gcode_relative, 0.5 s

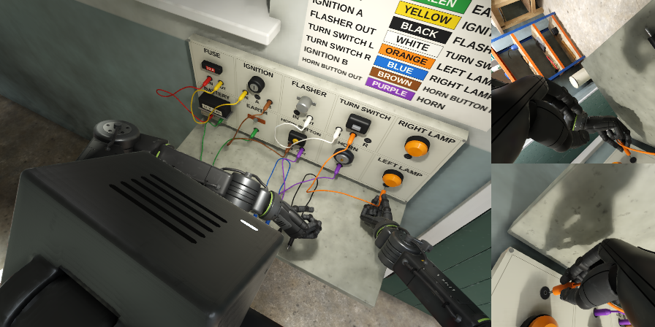R 599 -215 75, 98 20 1, -6 31 -95, 3, tips 11 30 105, 20 45 106, 5 47 105, -9 36 47, -18 35 42. L 419 -72 160, 77 -51 -39, 63 72 30, 21, tips 12 -22 105, 20 -56 106, 6 -56 105, -8 -34 55, -18 -33 50. Base. Camera 81 -81 868, 47 27 -84, 48 -88 -1

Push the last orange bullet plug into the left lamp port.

T1 G91 G1 X10.6 Y-0.5 Z-0.1 A-0.2 B0.5 C-0.5 S0.0
T2 G91 G1 X0.0 Y0.0 Z0.0 A0.0 B0.0 C0.0 S21.5
